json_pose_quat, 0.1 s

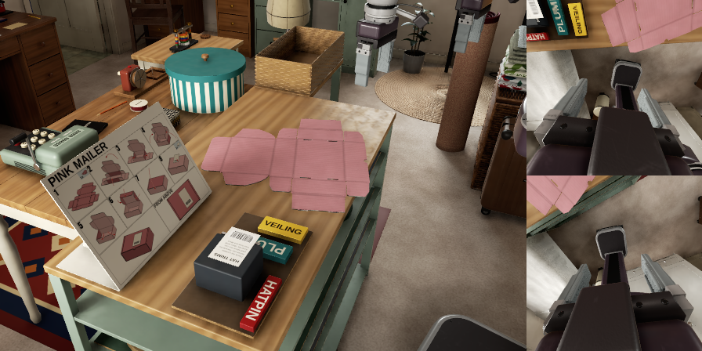R 338 -81 1274, 0 0 -100, 0 -100 0, 94. L 439 248 1269, 0 0 -100, 0 -100 0, 94. Base. Camera -17 1219 1689, 52 -65 -56, -78 -62 0
{"right": {"position": [0.338, -0.081, 1.274], "rotation": [0.001, 1.000, 0.000, 0.001], "gripper": 0.094}, "left": {"position": [0.439, 0.248, 1.269], "rotation": [0.001, 1.000, 0.000, 0.000], "gripper": 0.094}, "base": [0.000, 0.000, 0.000]}

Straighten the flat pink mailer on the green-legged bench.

{"right": {"position": [0.341, -0.082, 1.273], "rotation": [0.000, 1.000, 0.000, 0.000]}, "left": {"position": [0.441, 0.248, 1.268]}, "base": [0.049, -0.008, 0.053]}
